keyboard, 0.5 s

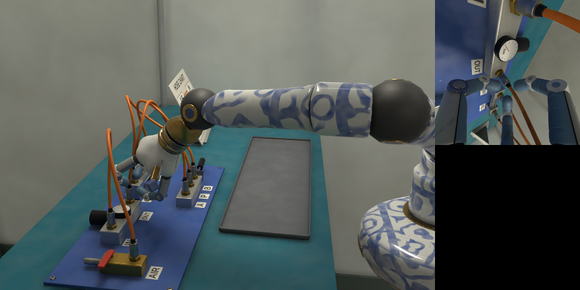R -176 419 929, -59 73 34, -65 -68 35, 25, tips 0 -20 133, 18 10 132, -18 10 132. Base. Camera 497, 0 34 94, 100 0 0

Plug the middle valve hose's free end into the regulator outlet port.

> d48 r29 s18 x1
